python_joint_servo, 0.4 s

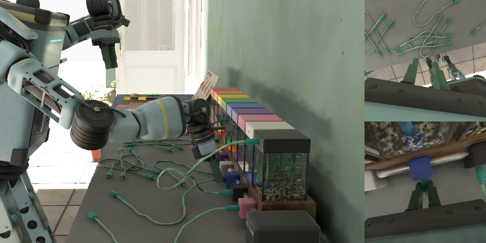R joints 64 27 -55 75 41 -78 37, 609 -223 877, 36 -1 -93, 0 -100 1, 12. L joints 126 46 -81 141 109 -89 70, 273 144 1175, 20 -9 -98, -45 -89 0, 30. Torso joints 498. Base. Camera 421 -1527 1294, 6 98 -19, 100 -6 1
right.servo_j([1.124, 0.469, -0.954, 1.302, 0.717, -1.358, 0.638])
right.gripper.move(0.012)
left.servo_j([2.192, 0.800, -1.406, 2.462, 1.898, -1.558, 1.229])
left.gripper.move(0.030)
torso.move(0.498)
base.move(0.000, 0.000, 0.000)

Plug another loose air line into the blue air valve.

right.servo_j([1.127, 0.465, -0.945, 1.287, 0.716, -1.338, 0.628])
right.gripper.move(0.000)
left.servo_j([2.188, 0.801, -1.410, 2.456, 1.894, -1.558, 1.223])
base.move(0.001, 0.000, 0.001)
